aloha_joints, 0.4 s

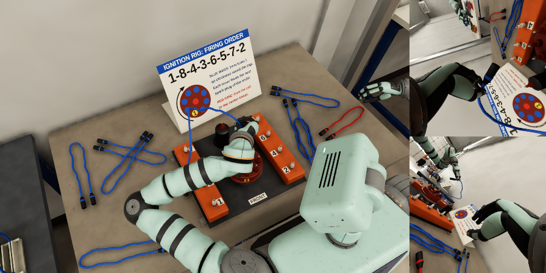R joints -7 76 28 82 -53 92 71, 411 -475 213, 37 58 -72, 35 63 69, 22, tips 13 22 105, 20 57 106, 5 57 105. L joints 81 50 -43 136 67 -90 23, 467 17 300, 85 1 -52, -8 99 -11, 3, tips 14 -33 104, 20 -49 105, 5 -48 105. Torso joints 207. Base. Camera 2 338 1052, 52 -23 -83, -44 -90 -3
[1.415, 0.865, -0.750, 2.377, 1.176, -1.563, 0.406, 0.04, 0.014, -0.033, 0.104, 0.020, -0.049, 0.105, 0.005, -0.048, 0.105, -0.121, 1.334, 0.482, 1.426, -0.929, 1.613, 1.247, 0.27, 0.013, 0.022, 0.105, 0.020, 0.057, 0.106, 0.005, 0.057, 0.105, 0.207, 0.000, 0.000, 0.000]

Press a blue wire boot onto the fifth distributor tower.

[1.390, 0.678, -1.010, 2.389, 0.777, -1.818, 0.468, 0.00, 0.015, -0.048, 0.097, 0.018, -0.041, 0.102, 0.005, -0.041, 0.102, -0.122, 1.334, 0.483, 1.427, -0.929, 1.612, 1.248, 0.27, 0.013, 0.022, 0.105, 0.020, 0.056, 0.106, 0.005, 0.057, 0.105, 0.207, 0.000, 0.000, 0.000]
